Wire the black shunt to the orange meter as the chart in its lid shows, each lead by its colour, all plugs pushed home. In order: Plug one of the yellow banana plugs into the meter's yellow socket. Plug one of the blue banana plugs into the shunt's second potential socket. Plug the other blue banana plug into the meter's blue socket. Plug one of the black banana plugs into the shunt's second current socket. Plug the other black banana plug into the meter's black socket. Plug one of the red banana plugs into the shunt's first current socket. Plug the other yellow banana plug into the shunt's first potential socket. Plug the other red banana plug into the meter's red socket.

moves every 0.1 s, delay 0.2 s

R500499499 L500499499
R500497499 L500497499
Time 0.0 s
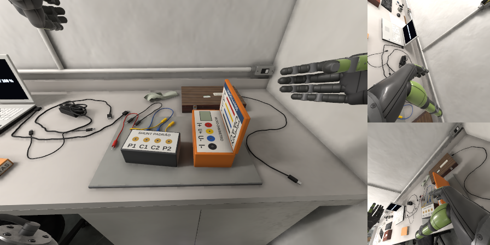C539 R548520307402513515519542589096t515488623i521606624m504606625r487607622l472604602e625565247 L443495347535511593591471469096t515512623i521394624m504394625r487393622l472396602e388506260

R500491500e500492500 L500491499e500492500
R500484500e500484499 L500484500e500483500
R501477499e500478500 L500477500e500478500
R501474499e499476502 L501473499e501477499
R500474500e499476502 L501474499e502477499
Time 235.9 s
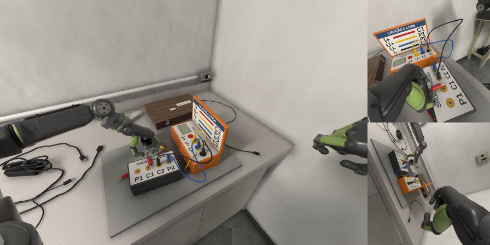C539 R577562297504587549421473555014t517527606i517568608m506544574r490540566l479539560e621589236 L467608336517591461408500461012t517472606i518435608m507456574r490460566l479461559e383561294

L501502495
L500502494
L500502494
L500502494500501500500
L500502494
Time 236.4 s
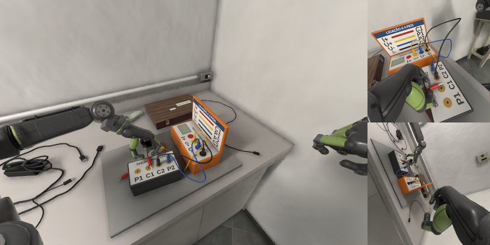C539 R577562297504587549421473555014t517527606i517568608m506544574r490540566l479539560e621589236 L467609335517591461408500461012t517472606i518435608m507456574r490460566l479461559e383561294

L500502494
L500501494
L501502495
L502503497
L502503499
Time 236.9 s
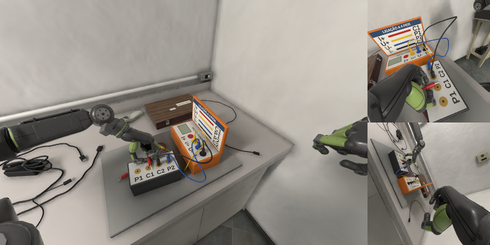C539 R577562297504587549421473555014t517527606i517568608m506544574r490540566l479539560e621589236 L467611332516591461407500462012t517472606i518435608m507456574r490460566l479461559e382561292

L502503499
L502504499
L502504499
L502503500
L502503500
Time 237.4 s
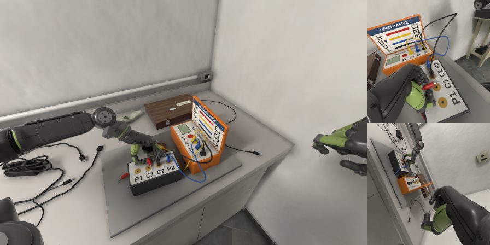C539 R577562297504587549421473555014t517527606i517568608m506544574r490540566l479539560e621589236 L468613332516591461407500462012t517472606i518435608m507456574r490460566l479461559e382561293

L502503499
L500499499i500499500
Lt500499501
hold
hold
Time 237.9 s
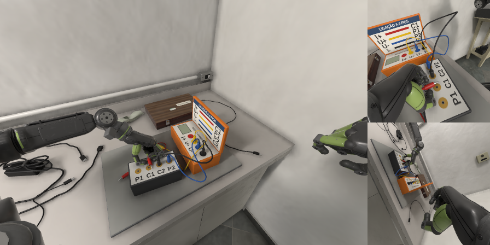C539 R577562297504587549421473555014t517527606i517568608m506544574r490540566l479539560e621589236 L468614332516591461407500462012t517472606i518435608m507456574r490460566l479461559e383562294

hold
Lt499500500
hold
hold
Lt499495500i500505500
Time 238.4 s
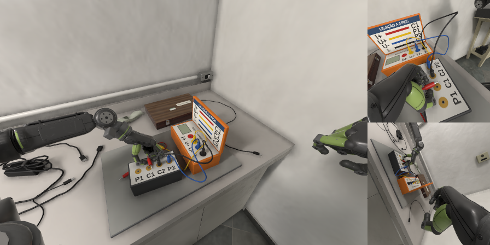C539 R577562297504587549421473555014t517527606i517568608m506544574r490540566l479539560e621589236 L468614332516591461407500462011t518472607i518434608m507456574r490460566l479461559e383562294

Lt500495500
L500500499
L500500499i501505500
Li501505500
Lt499498500
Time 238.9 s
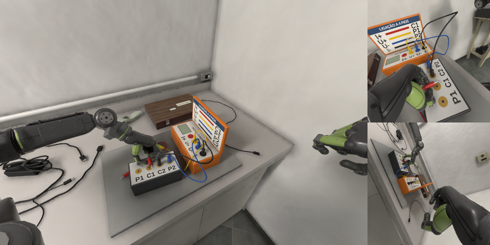C539 R577562297504587549421473555014t517527606i517568608m506544574r490540566l479539560e621589236 L468614332516591461407500462005t518468606i518439608m507456574r490460566l479461559e383562294

Lt499501500i500501500
Lt500497498i500503498m500500499r500500499l500500499
Lt500493496i501506496m500500497r500500497l501500497
Lt500491496i501508496
Lt500495498i501505498m500500497r500500497l501499497
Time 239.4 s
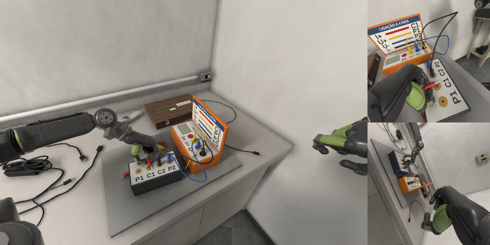C539 R577562297504587549421473555014t517527606i517568608m506544574r490540566l479539560e621589236 L468614332516591461407500462003t518467606i518443607m507456574r490460565l478461559e383562293

Lt500497499i500504499m500500497r500500497l501500497
Lm500500497l500500498
Lm500500497r500500497l500500498
Li501505498m500500497r500499497l500500498
Lt501494497i502507496m500500497l500499498
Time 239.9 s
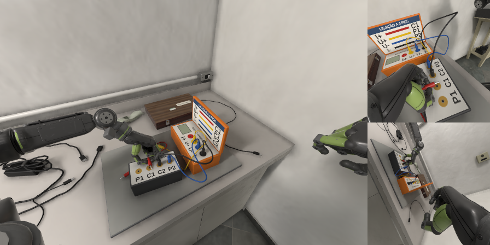C539 R577562297504587549421473555014t517527606i517568608m506544574r490540566l479539560e621589236 L468614332516591461407500462001t518466606i518443608m507456569r490460561l479461555e383562293

Lt501491496i502510495m500500497r500499498
L500497500m500500497l500499499
L501489502t501490495i501511494m500499498r500499499l500499499
L502481504505503500500t501489495r500499499l500499499
L502475503516508498500m500499499l500499499
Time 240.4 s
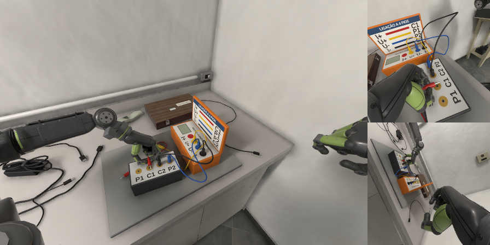C539 R577562297504587549421473555014t517527606i517568608m506544574r490540566l479539560e621589236 L468614332516591461407500462001t518466606i519444608m507456564r490459557l478459552e383562293

L500474502524512497500
L498476500527514496500r499499499
L498479499528515496500
L497481498528515496500r500499499
L495482497528514495500
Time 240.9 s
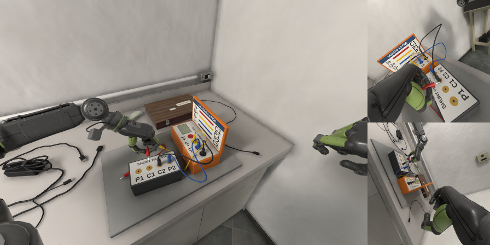C539 R576562297504587549421473555014t517527606i517568608m506544574r490540566l479539560e621589236 L468602335516598493403515483001t518465606i519444608m507455563r490458556l478458551e380559289

L494483497528514495500t502487494i503512493
L492484496528514495500t502485492i503514491
L491485495528514494500t502487494i503513493
L490487493528514494500t502485492i503515491
L489489491528515494500i503515490e491499467
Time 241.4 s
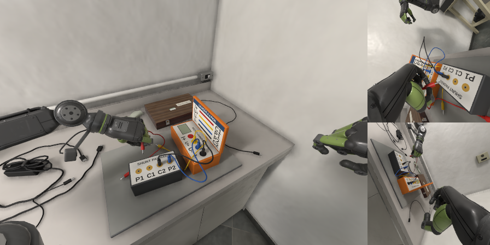C539 R577562297504587549421473555014t517527606i517568608m506544574r490540566l479539560e621589236 L465592336530587539405523520001t518465606i519444608m507455563r490457556l478458551e374554276

L491494489528515494500
L498502486528515494500
Re500501500 L506509486527515495500t502489494i502512492m500500499r499499499l500500499e498514485
Re500501500 L514513489523513496500t502490495i502511493e500520497
L518514492517509497500e502517506
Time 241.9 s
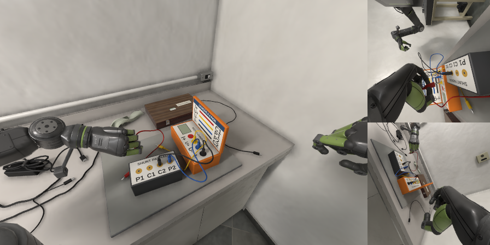C539 R577562298504587549421473555014t517527606i517568608m506544574r490540566l479539560e621590236 L463589332551557564416516552001t518465606i519444608m507455563r490457556l478458551e371554260

L515511494508505498500i502510494l501500500e502510508
L509506496e501503506
L504502498i502511493m500500501r500500501e500500503
Ll500500501e500500501
L500499499
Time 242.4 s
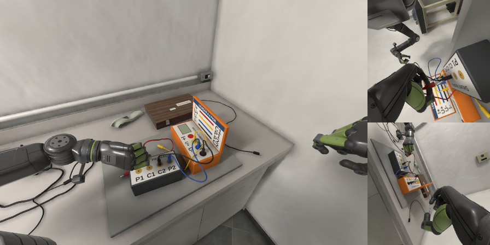C539 R577562297504587549421473555014t517527606i517568608m506544574r490540566l479539560e621589236 L470593328562537569425505566001t518465606i519444608m507455562r489457555l478458550e371560261

hold
hold
hold
hold
hold
